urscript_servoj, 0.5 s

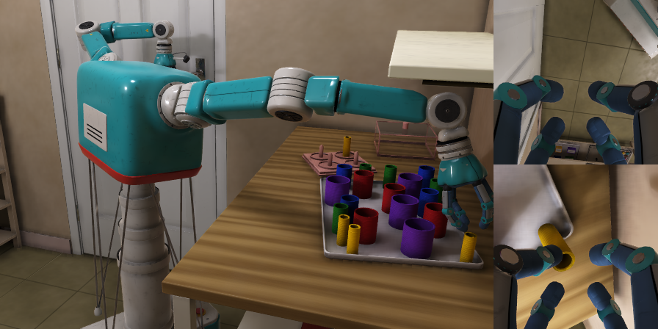R joints 66 103 -88 38 -70 65 -118, 279 -907 93, 7 -39 -92, -37 -86 34, 33, tips 0 -23 123, 23 0 123, 0 23 123, -23 0 123. L joints 141 108 -118 131 -65 93 -45, 302 385 161, -1 0 -100, 0 -100 0, 31, tips 0 23 123, 22 0 123, 0 -22 123, -22 0 123. Torso joints 331. Base. Camera -526 -1282 474, 56 76 -33, 81 -59 1
servoj([1.1440, 1.7998, -1.5418, 0.6598, -1.2251, 1.1404, -2.0621]) # right
rq_move(188) # right
set_thumb([0.000, -0.023, 0.123]) # right
set_index([0.023, 0.000, 0.123]) # right
set_middle([0.000, 0.023, 0.123]) # right
set_ring([-0.023, 0.000, 0.123]) # right
servoj([2.4691, 1.8929, -2.0567, 2.2893, -1.1362, 1.6306, -0.7844]) # left
rq_move(191) # left
set_thumb([0.000, 0.023, 0.123]) # left
set_index([0.022, 0.000, 0.123]) # left
set_middle([0.000, -0.022, 0.123]) # left
set_ring([-0.022, 0.000, 0.123]) # left
set_torso([0.331])
set_base([0.000, 0.000, 0.0000])

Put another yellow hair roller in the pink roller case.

servoj([1.0589, 1.7998, -1.5684, 0.7111, -1.1532, 1.0512, -2.0402]) # right
rq_move(189) # right
set_middle([0.000, 0.022, 0.123]) # right
set_index([0.023, 0.000, 0.123]) # left
set_middle([0.000, -0.023, 0.123]) # left
set_ring([-0.023, 0.000, 0.123]) # left
